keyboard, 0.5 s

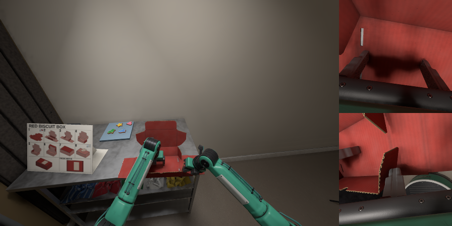R 92 638 396, -44 86 26, 89 45 2, 0. L -94 669 456, -1 99 14, 100 0 3, 99. Base. Camera 1545, 0 52 85, 100 0 0

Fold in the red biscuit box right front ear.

R> a54 f18 w1 k7 q5 j7
